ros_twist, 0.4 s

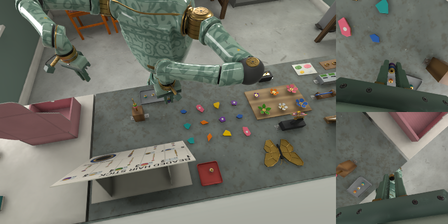R 470 -141 208, -1 0 -100, 5 -100 0, 13. L 364 211 80, 0 1 -100, 66 -75 -1, 17. Base. Camera 749 422 756, -42 -24 -87, -42 91 -5

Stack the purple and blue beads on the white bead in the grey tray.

right_twist: {linear: {x: 0.000, y: 0.000, z: 0.000}, angular: {x: 0.00, y: 0.00, z: 0.00}}
right_gripper: {position: 0.007}
left_twist: {linear: {x: -0.073, y: -0.215, z: -0.026}, angular: {x: -0.01, y: 0.00, z: -0.18}}
left_gripper: {position: 0.009}
cmd_vel: {linear: {x: 0.000, y: 0.000}, angular: {z: 0.000}}
